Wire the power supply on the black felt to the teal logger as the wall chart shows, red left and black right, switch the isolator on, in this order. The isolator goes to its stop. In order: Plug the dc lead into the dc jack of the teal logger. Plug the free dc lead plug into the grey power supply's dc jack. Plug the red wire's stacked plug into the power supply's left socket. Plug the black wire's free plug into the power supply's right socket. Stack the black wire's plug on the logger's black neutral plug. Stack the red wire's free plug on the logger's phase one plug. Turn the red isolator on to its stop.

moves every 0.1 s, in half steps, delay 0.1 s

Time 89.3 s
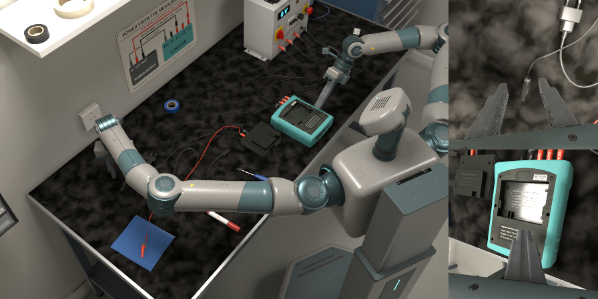C551 R583855589457586471555550567000e697791607 L397868520500600500600500500050e449802452

hold
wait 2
L506496498
L506494498
L506494498
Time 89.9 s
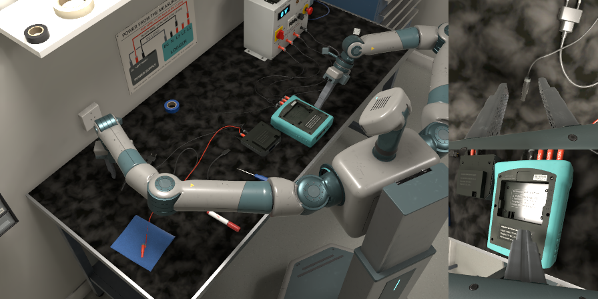C551 R583855589457586471555550567000e697791607 L397868520500600500600500500050e449802452

hold
hold
hold
R502512499 L503504498507512500493
R502526499499500498500 L507512496513524498482
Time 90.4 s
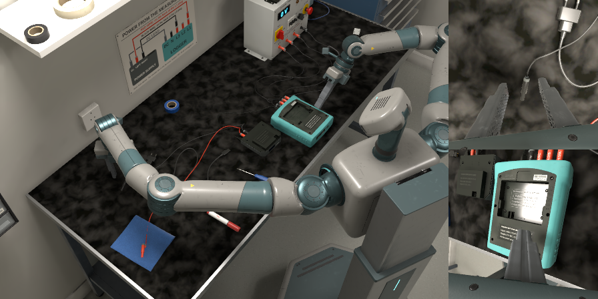C551 R583855589457586471555550567000e697791607 L397868520500600501600500499045e449802451

R502540499 L506524491522540497500
R501546497e491522508 L508530490527550497500
R502542499e494518506 L508532490522544497500
R501534497e492514505 L507528493515530497500
